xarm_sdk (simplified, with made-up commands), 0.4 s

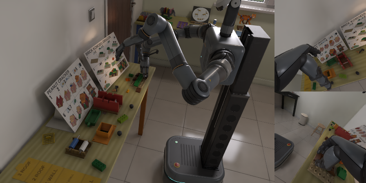R 467 -236 32, -12 13 -98, 9 99 12, 22, tips 17 26 123, 25 63 124, 6 67 125, -14 43 56. L 543 246 423, 0 0 -100, -100 0 0, 96, tips 17 13 122, 29 -106 123, 6 -107 125, -18 -107 121. Camera 424 1286 977, 5 -81 -59, -99 -12 7
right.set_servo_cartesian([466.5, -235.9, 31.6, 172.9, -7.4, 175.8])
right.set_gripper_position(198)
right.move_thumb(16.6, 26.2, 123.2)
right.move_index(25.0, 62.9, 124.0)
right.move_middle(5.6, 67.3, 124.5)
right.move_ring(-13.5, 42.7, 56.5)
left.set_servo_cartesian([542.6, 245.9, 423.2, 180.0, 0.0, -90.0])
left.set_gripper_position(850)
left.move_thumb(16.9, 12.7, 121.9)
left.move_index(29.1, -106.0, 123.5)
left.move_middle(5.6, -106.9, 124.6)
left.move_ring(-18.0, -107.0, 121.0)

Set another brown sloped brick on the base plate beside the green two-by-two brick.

right.set_servo_cartesian([464.5, -236.7, 30.5, 173.0, -7.4, 175.1])
right.set_gripper_position(65)
right.move_thumb(18.4, 52.4, 115.0)
right.move_index(25.0, 55.8, 122.0)
right.move_middle(5.6, 47.7, 115.1)
right.move_ring(-13.4, 42.8, 56.4)
left.set_servo_cartesian([542.7, 246.4, 423.1, 180.0, 0.0, -90.0])
